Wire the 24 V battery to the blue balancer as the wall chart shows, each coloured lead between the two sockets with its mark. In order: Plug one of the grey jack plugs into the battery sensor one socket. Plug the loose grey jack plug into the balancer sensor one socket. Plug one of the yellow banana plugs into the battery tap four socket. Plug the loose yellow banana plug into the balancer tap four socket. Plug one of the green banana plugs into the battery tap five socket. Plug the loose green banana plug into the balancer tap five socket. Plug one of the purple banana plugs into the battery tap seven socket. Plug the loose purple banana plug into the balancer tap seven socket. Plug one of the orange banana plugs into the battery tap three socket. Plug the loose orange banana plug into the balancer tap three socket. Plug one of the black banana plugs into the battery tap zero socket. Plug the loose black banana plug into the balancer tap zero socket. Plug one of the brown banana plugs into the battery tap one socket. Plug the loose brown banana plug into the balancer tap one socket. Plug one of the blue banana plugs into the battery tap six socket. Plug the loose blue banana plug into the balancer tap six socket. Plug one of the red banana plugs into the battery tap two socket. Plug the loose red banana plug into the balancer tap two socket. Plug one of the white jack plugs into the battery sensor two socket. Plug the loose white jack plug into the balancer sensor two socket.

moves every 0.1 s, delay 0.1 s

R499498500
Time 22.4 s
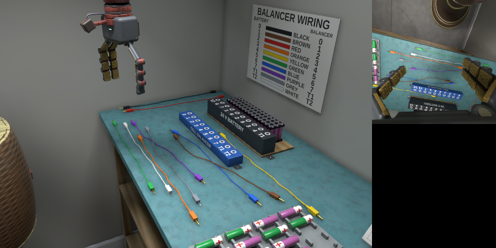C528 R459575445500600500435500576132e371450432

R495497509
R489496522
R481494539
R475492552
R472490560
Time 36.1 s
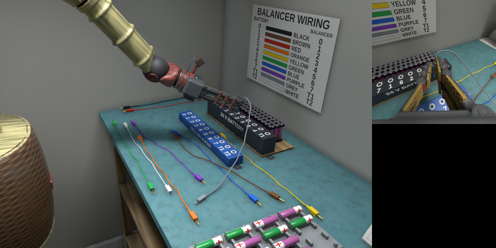C528 R541604485592539503504499400010e410503450

R546512481501499486500
R532526487501500492500
R516526493500500496500
R505517496
R500509498
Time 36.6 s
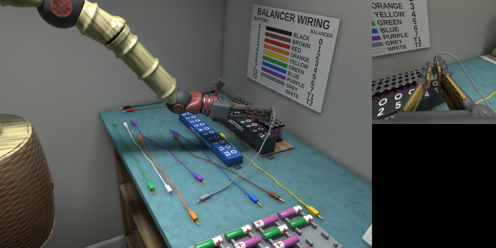C528 R562612477598518505505499400010e424524449

R499506499
R500503500
hold
hold
hold
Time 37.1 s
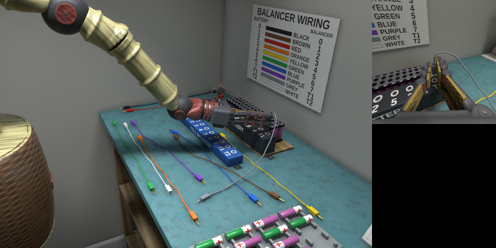C528 R562615477598518505505499400010e425527449

hold
hold
R499499499
R499500499
R499501499499500501500
R499502499
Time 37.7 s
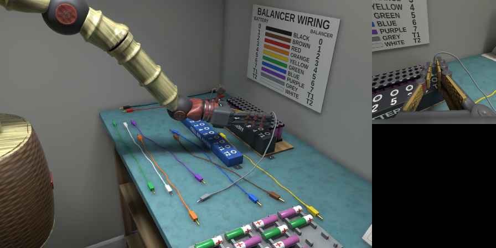C528 R562616477598518505505499400010e425527449

R499503499
R499505499
R499504499
R499504499
R499504499
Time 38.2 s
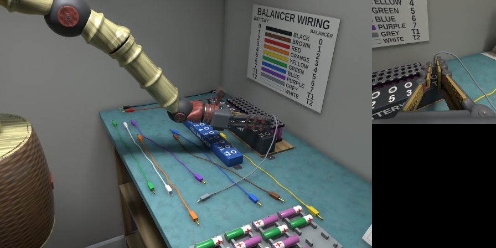C528 R562619477598519504505498400010e426529450

R499505499
R499505499
R498506499500500500500
R498506499
R498508499
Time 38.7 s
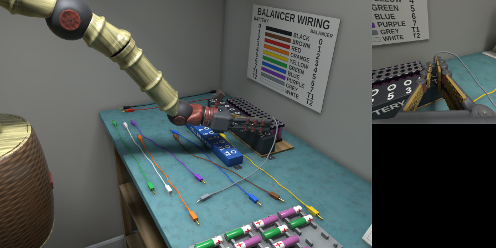C528 R562620477598518504505498400010e427530450

R498509499
R498511499
R498512499
R497512499
R497515498
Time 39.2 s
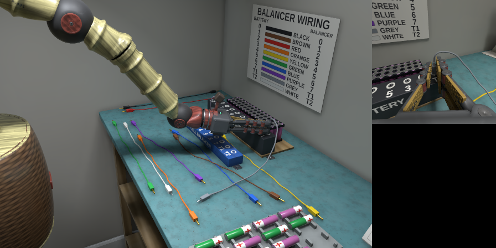C528 R562622477599516504505498400010e428532450

R497517498
R500499499500500500500
R499499499500500503500
hold
hold
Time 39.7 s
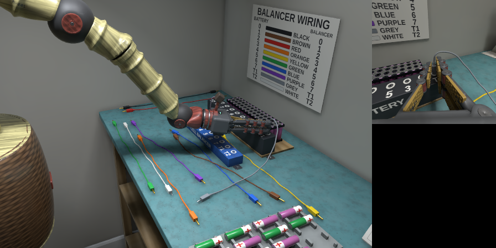C528 R563622477598517504505498400010e428532450

hold
hold
R498499499500500501500
R498498499
hold
hold
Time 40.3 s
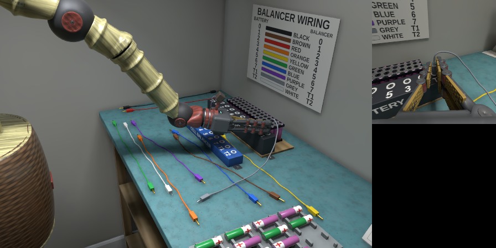C528 R563622477598518504505498400010e428531450

R498498499500500501510
R498498499500500501508
hold
hold
R499497499
hold
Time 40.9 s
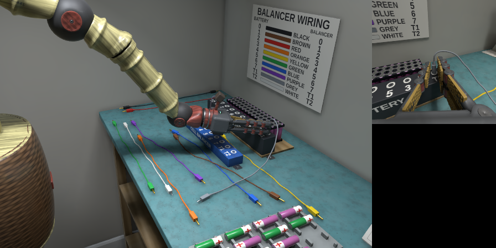C528 R562622477598518504505498400021e427531450

R493494499501500500500
R481488498502500500500
R472475498502501501521
R470461498501504502500
R477457498500509504500
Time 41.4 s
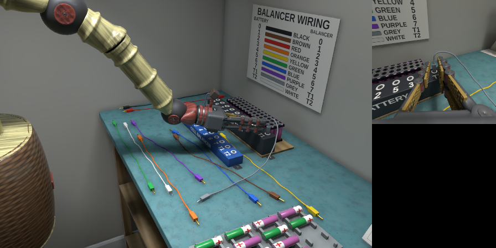C528 R556618477598519504505500400019e422525449

R484469497500515507500
R490481496501519509500
R492487495501520509500
R492489493502521510500
R492491492503523510500
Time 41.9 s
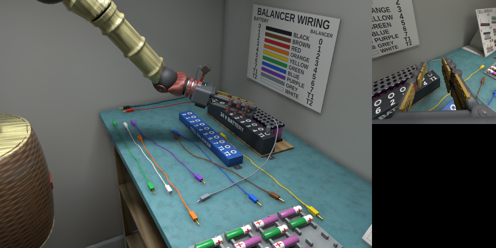C528 R548603475592531478477500403040e417507456

R492492492505524511500
R493494492506526511500
R494494491507528511500
R494496490508530511500
R494496489509531510500
